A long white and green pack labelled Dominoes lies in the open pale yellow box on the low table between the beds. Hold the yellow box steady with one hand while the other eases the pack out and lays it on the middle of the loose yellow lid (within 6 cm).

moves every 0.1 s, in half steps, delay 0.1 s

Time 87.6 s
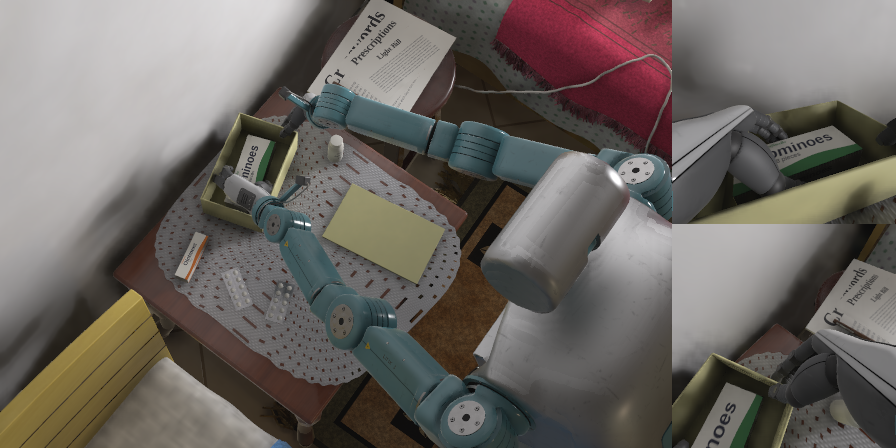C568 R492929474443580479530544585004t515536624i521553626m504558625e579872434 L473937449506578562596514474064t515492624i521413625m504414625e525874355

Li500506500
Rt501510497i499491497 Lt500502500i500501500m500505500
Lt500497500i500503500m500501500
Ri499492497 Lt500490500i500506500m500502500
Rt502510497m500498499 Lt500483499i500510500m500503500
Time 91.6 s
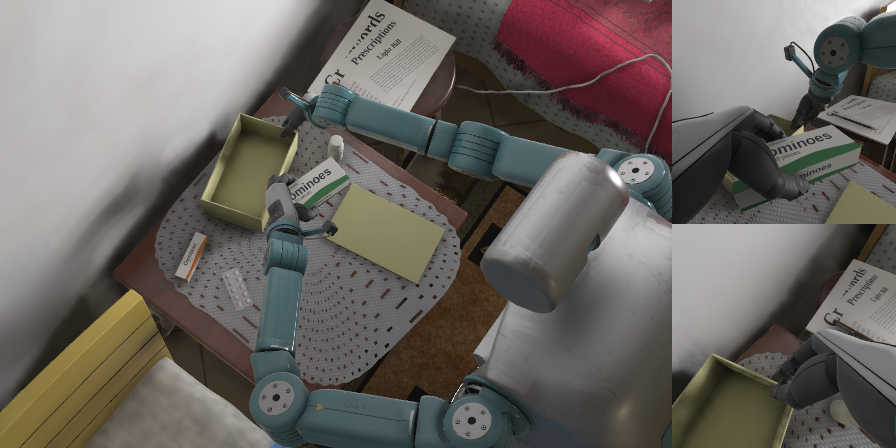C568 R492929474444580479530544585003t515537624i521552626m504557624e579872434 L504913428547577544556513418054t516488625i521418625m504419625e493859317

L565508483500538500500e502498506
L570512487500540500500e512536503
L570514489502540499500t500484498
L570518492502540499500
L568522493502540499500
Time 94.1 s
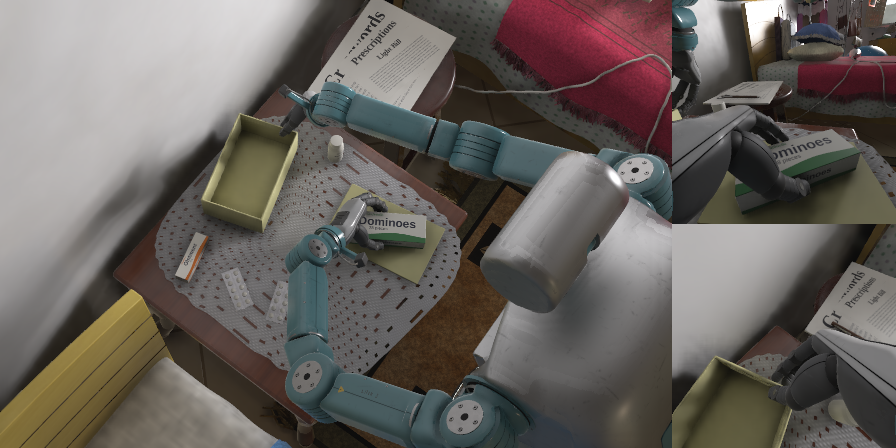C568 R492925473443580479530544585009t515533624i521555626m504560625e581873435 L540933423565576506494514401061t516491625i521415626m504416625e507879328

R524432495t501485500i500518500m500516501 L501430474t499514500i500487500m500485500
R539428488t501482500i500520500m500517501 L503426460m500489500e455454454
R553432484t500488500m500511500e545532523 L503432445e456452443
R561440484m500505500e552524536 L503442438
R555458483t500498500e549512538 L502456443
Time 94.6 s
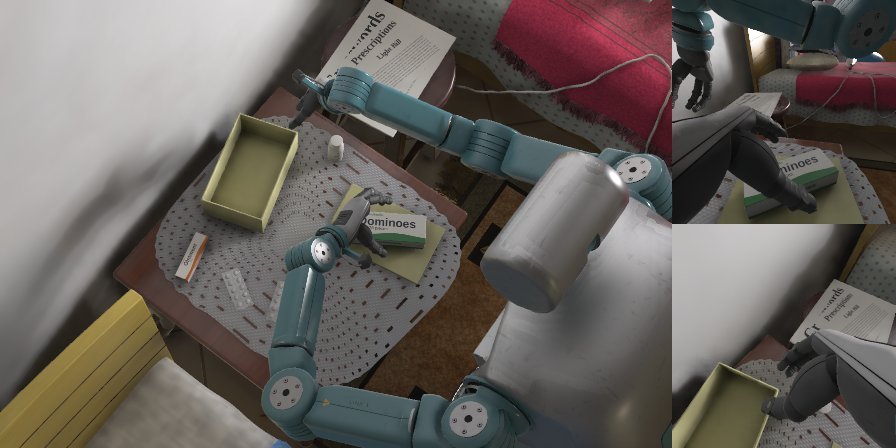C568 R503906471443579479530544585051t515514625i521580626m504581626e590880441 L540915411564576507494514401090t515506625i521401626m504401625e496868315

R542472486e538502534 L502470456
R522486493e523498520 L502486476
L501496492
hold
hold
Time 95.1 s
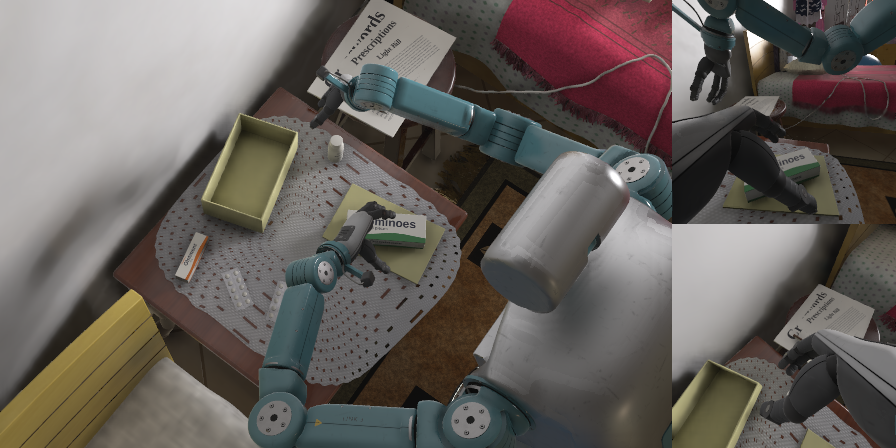C568 R509902469443580479530544585052t515513625i521581626m504581626e596880446 L540911405565576506494514401090t515506625i521401626m504401625e494865309

hold
R500500500
hold
hold
hold
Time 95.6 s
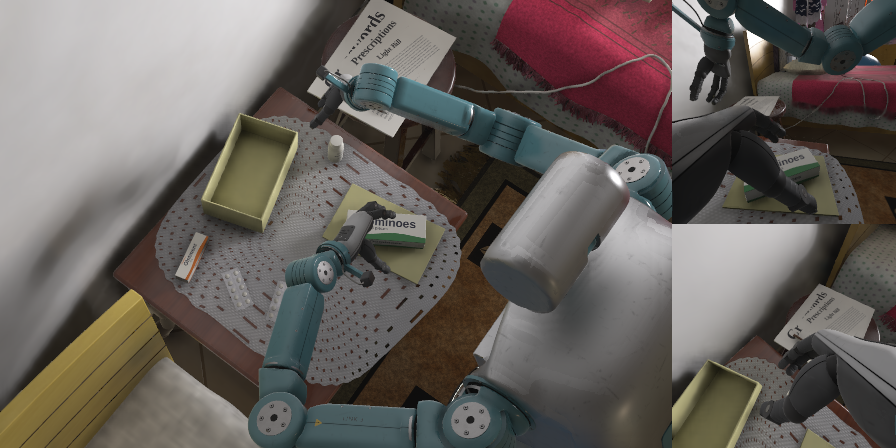C568 R509902469443580479530544585052t515513625i521581626m504581626e596880446 L540911405565576506494514401090t515506625i521401626m504401625e494865309

hold
hold
hold
hold
hold
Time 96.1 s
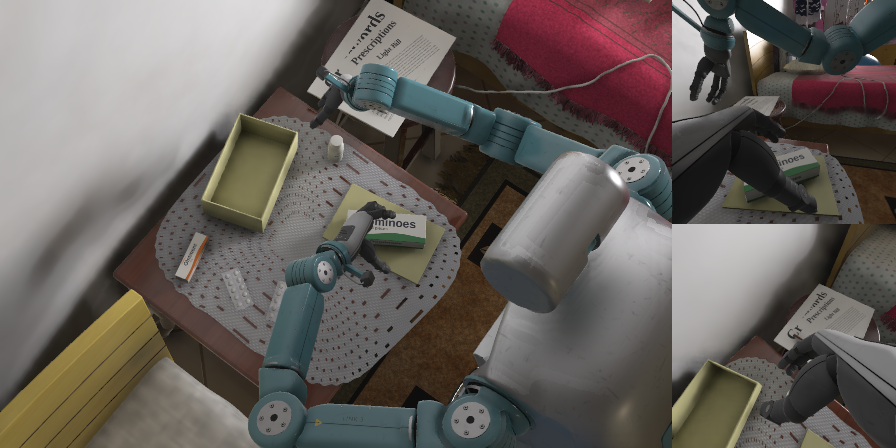C568 R509902469443580479530544585052t515513625i521581626m504581626e596880445 L540911405565576506494514401090t515506625i521401626m504401625e494865309

hold
hold
hold
hold
hold
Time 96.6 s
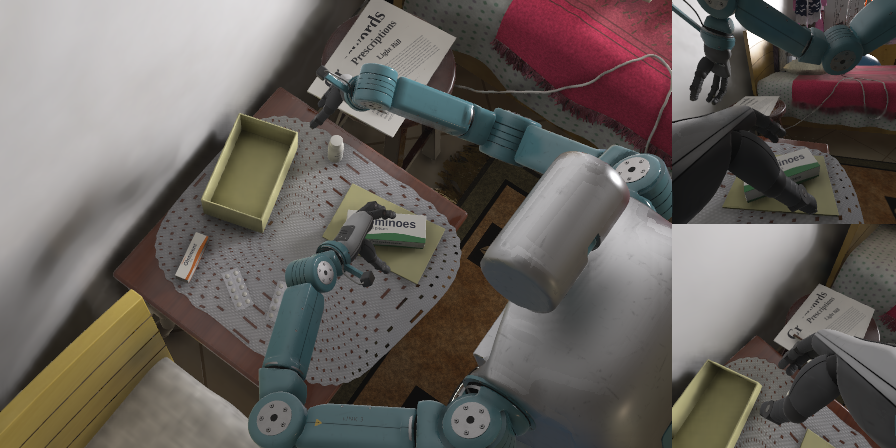C568 R509902469443580479530544585052t515513625i521581626m504581626e596880445 L540911405565576506494514401090t515506625i521401626m504401625e494865309

done
